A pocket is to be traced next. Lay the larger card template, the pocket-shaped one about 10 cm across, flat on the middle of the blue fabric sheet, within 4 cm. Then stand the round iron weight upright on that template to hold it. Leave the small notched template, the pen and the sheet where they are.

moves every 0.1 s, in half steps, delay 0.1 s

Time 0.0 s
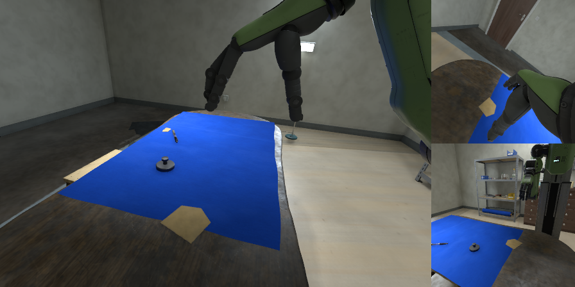C525 R515519315500600500403500523096t515488623i521606624m504606625r487607622e586524302

hold
R500510502500500498500
R500526504500502496500
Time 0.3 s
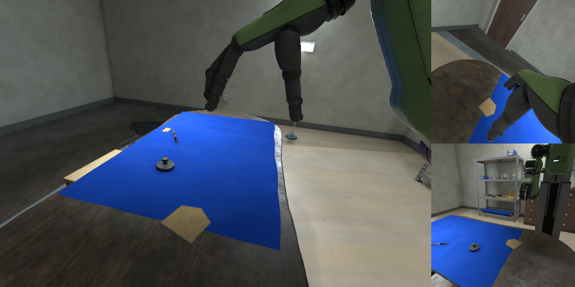C525 R515520315501600500403501524096t515488623i521606624m504606625r487607622e587524302

R500544504498504494500
R500558506497504492500
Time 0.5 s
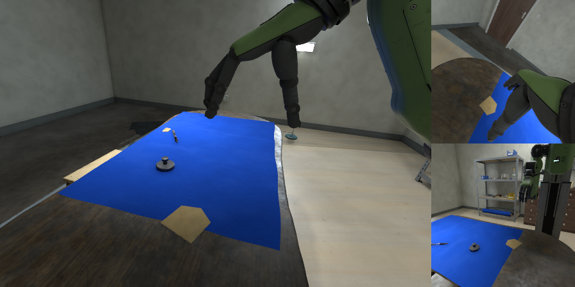C525 R515524316503600499403503525096t515488623i521606624m504606625r487607622e589525302

R501562508497504490500
R501556508497506492500
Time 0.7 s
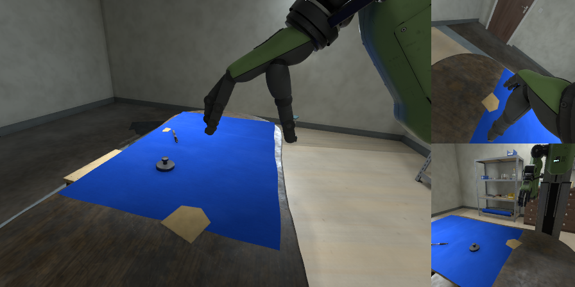C525 R515531317507600498404507526096t515488623i521606624m504606625r487607622e593525302

R500544506498504494500
R500528502
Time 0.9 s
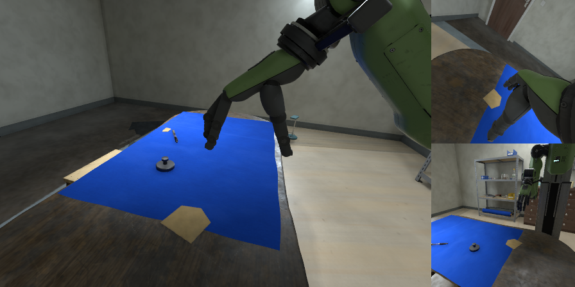C525 R515536317509600497404509528096t515488623i521606624m504606625r487607622e595525303

R502516502500502498500
hold
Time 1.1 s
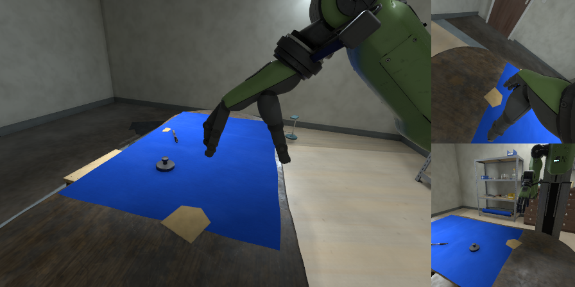C525 R515538317510599497405510528096t515488623i521606624m504606625r487607622e596525303

R500500500500500500500
hold
hold
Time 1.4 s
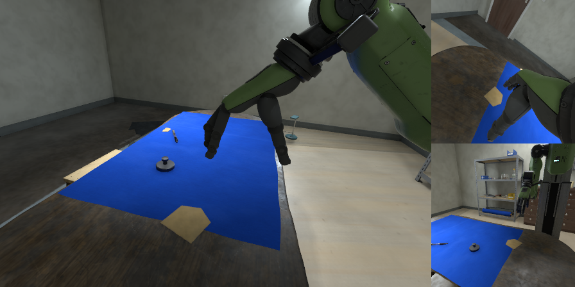C525 R515539318510599497405510529096t515488623i521606624m504606625r487607622e596525303

hold
R500504500
R500514500e500514500
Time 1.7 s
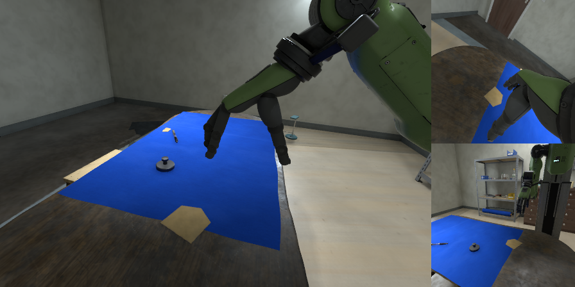C525 R515539318510599497405510529096t515488623i521606624m504606625r487607622e596525303

R500528500e498530500
R500538500e498540500
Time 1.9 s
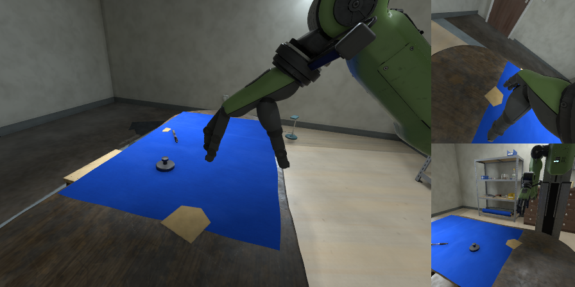C525 R516542317510599497405510529096t515488623i521606624m504606625r487607622e596528303

R498548500e504542500
R500552500e506542498
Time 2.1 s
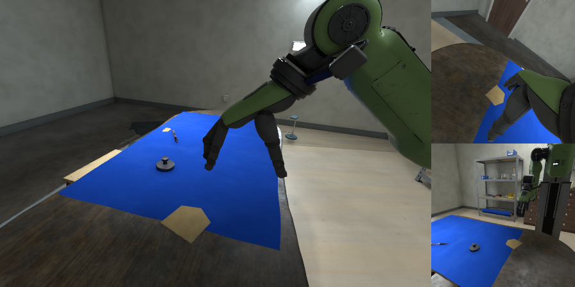C525 R515547318510599497405510528096t515488623i521606624m504606625r487607622e596533302

R500544500e502542500
R500540500e500542500
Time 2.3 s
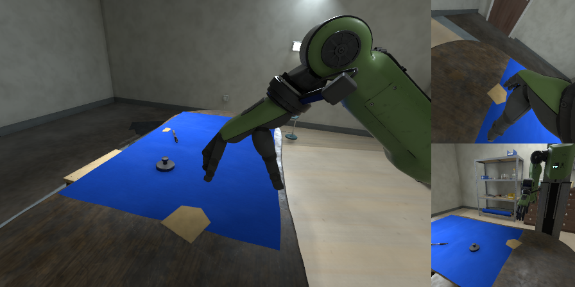C525 R515553318510599497405510528096t515488623i521606624m504606625r487607622e597537302

R500542500e500540500
R500540500e500540500
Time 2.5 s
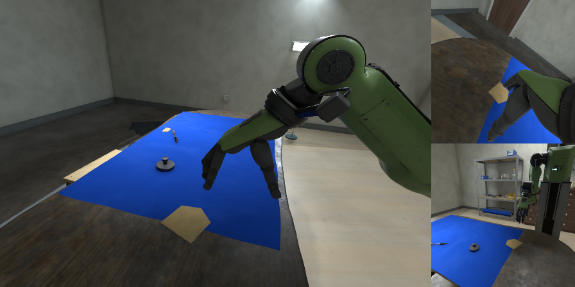C525 R515557318510599497405510529096t515488623i521606624m504606625r487607622e597542302

R500540500e500540500
R500538500e500540500
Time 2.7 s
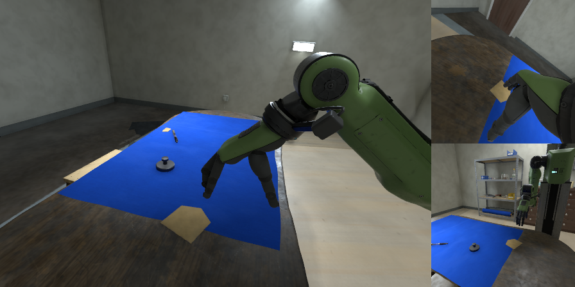C525 R515562318510599497405510529096t515488623i521606624m504606625r487607622e597546302

R500540500e500540500
R500538500e500540500
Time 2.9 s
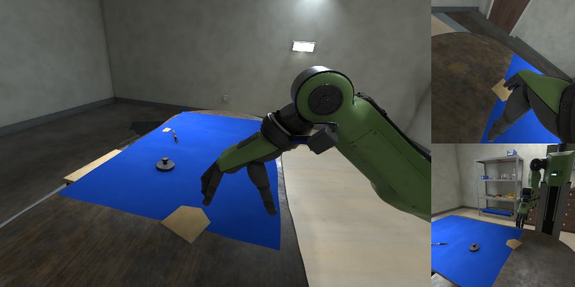C525 R515566318510599497405510529096t515488623i521606624m504606625r487607622e597551302

R500538500e498540500
R500534500e496540500
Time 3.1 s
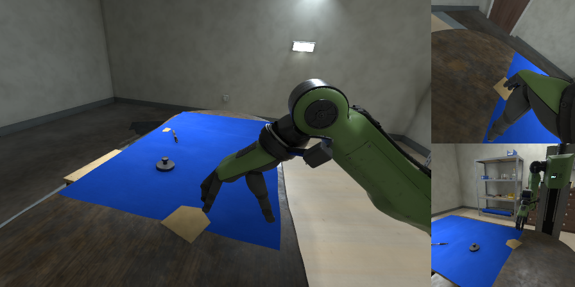C525 R515570318510599497405510529096t515488623i521606624m504606625r487607622e597555302

R500524500e492536501
Re494520500
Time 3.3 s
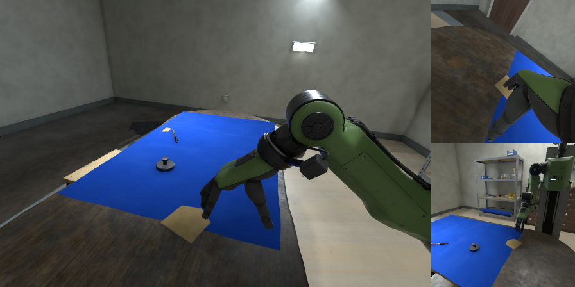C525 R515573318510599497405510529096t515488623i521606624m504606625r487607622e596559303

hold
hold
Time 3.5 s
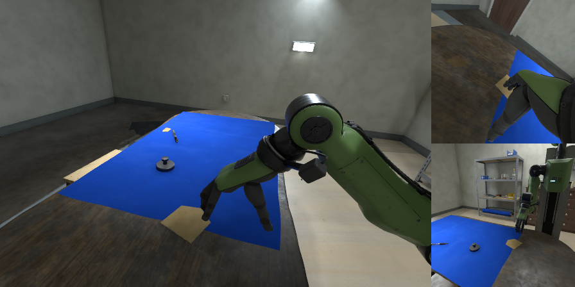C525 R515573318510599497405510529096t515488623i521606624m504606625r487607622e596560303

hold
hold
hold
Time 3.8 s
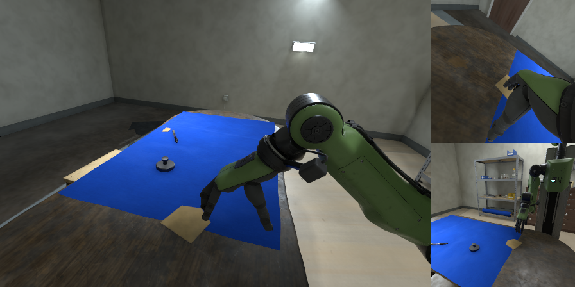C525 R515573318510599497405510529096t515488623i521606624m504606625r487607622e596560303

Rt515509502i501506498m500502500
Rt545536498i502518491m500514497r499507498
Rt559566481i504527484m500523494r498516493
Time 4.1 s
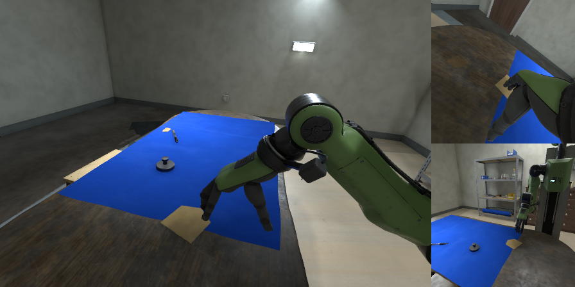C525 R515573318510599497405510529096t523492624i522608623m504608625r487607622e596560303

Rt542587461i505531477m500535485r496531482
Rt503583453i503520483m501530483r496525485
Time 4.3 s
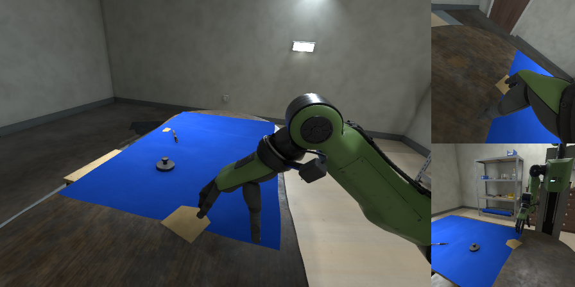C525 R515573318510599497405510529078t569532616i524626613m504624622r486618618e596560303

Rt480555467r497520484
Ri500503496m500511490r499509491
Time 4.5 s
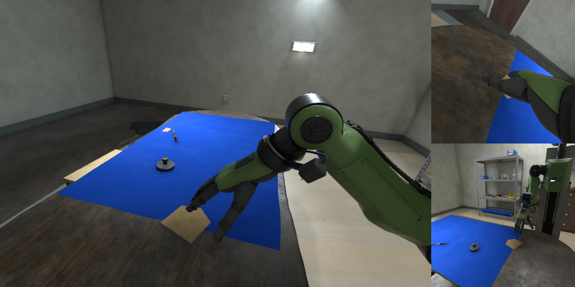C525 R515573318510599497405510529040t574588583i526640602m504646610r483637605e596560303

Rt489508496i501503496m500506494r499506493
R500502498t495503499r500503497
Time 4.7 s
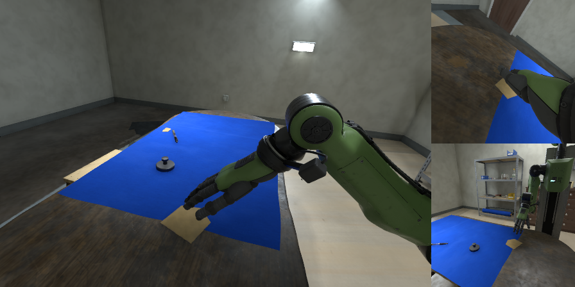C525 R515573318510599497405510529030t559602575i526641600m504651604r483643599e596560303

R500516500
R500534500
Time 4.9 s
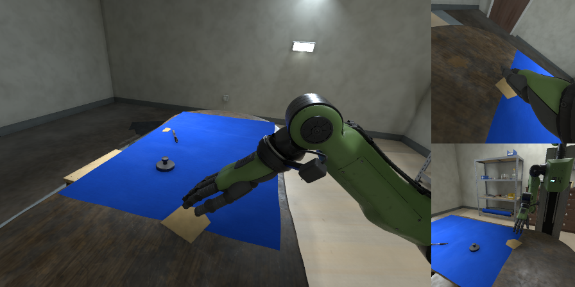C525 R515574317510599497405510528030t557603575i527643597m504653602r482645597e597560302

R500550500
R500562500
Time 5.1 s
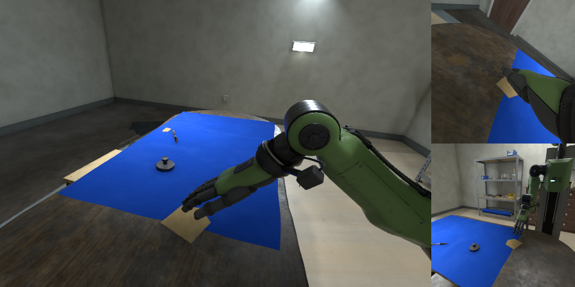C525 R515578318510599497405510528030t556604575i527643597m504653602r483645597e599560302

R500556500500498500500
R500544500
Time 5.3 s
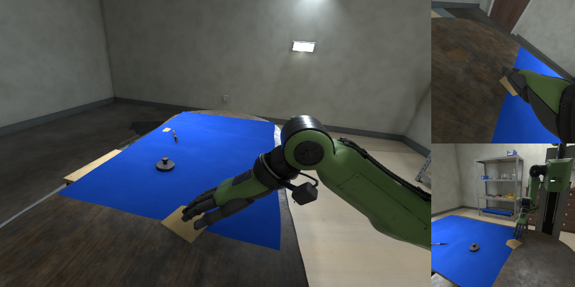C525 R515585318510599497405511528030t556604575i527643597m504653602r483645597e602560301

R500530500
R500518500
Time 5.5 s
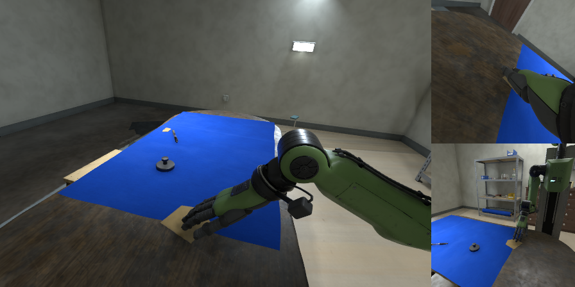C525 R515590318510599497405511528030t556604575i527643597m504653602r483645597e603560301

R500508500
hold
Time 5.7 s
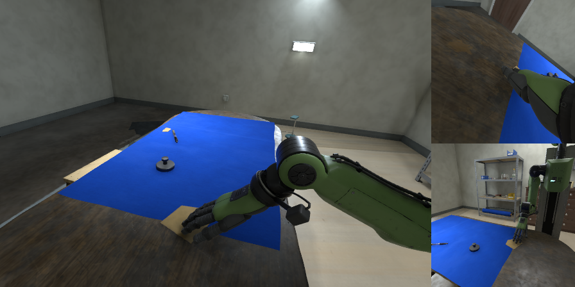C525 R515591318510599497404511528030t556604575i527643597m504653602r483645597e603560301

hold
R500500506500504500500
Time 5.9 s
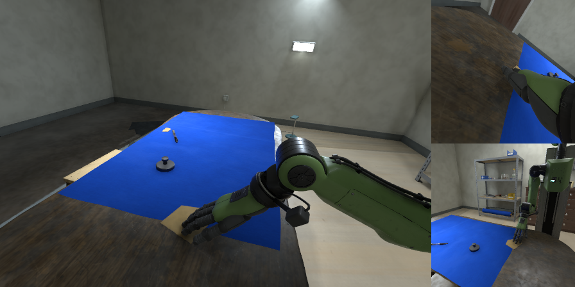C525 R515591318510599497404510528030t556604575i527643597m504654602r483645597e603560301

R499502514500506500500
R497502522500510500500
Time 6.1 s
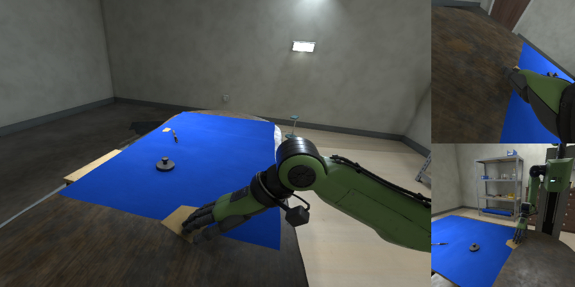C525 R515591318510599497405510529030t556604575i527643597m505654602r483645597e603560302

R498500528500514500500
R498500530500514500500
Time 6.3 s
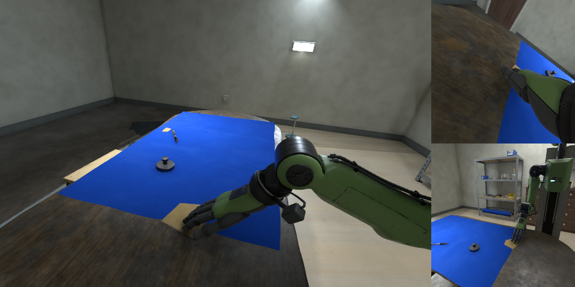C525 R515591321510599496406510533030t556604575i527643597m505654602r483645597e603560305

R498500528500512500500
R497500522500510500500
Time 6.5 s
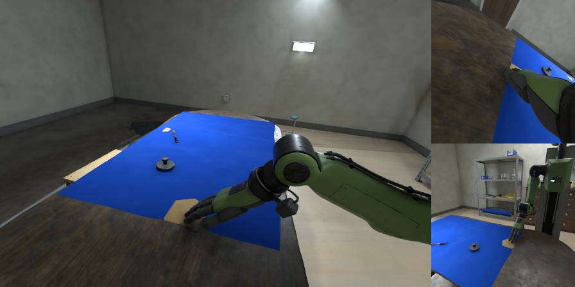C525 R515591324509599496408510538030t556604575i527643597m505654602r483645597e603559307

R499500516500506500500
R501500508500504500500m499499501
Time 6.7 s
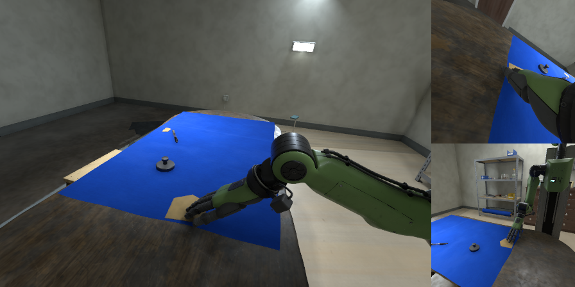C525 R514591326509599496409510541030t556604575i527643597m505654602r483645597e603559309

R500500502
hold
